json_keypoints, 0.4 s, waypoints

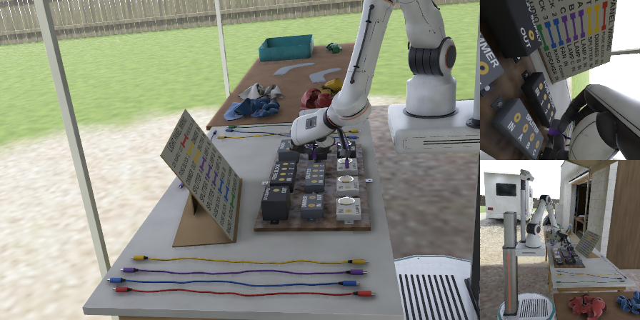R 426 179 117, -7 -71 -70, 99 -11 1, 0, tips 25 53 154, 26 79 157, 9 64 89, -14 61 79, -32 59 72. Base. Camera 318 1668 687, 21 -91 -36, -98 -18 -11
{"arm": {"points": [434.3, 264.3, 200.8, 416.1, 179.7, 117.1, 436.0, 177.5, 117.3], "thumb": [25.1, 52.7, 154.2], "index": [26.1, 78.7, 156.5], "middle": [9.0, 64.2, 88.9], "ring": [-14.2, 60.8, 78.9], "little": [-31.5, 59.3, 71.9]}, "base": [0.0, 0.0, 0.000]}

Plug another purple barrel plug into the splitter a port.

{"arm": {"points": [432.4, 260.1, 160.4, 415.1, 174.3, 77.7, 435.0, 172.7, 77.6], "thumb": [26.7, 61.8, 150.1], "index": [28.0, 69.5, 151.5], "middle": [9.0, 63.4, 89.2], "ring": [-14.4, 60.9, 78.8], "little": [-31.0, 59.3, 71.9]}, "base": [0.0, -0.1, 0.000]}
